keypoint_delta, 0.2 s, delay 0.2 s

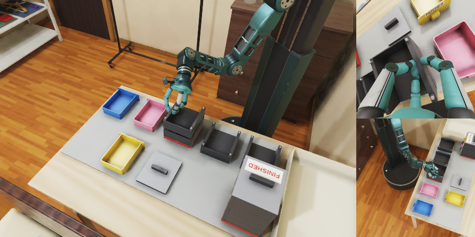R -7 774 715, -27 81 -53, -14 51 85, 5, tips 0 -5 151, 17 10 152, -6 3 148. Base. Camera 900, 1 76 66, 100 -1 0

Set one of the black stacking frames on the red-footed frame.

R500509500502497494500505506t500519488i471483480m520488484 B500500500
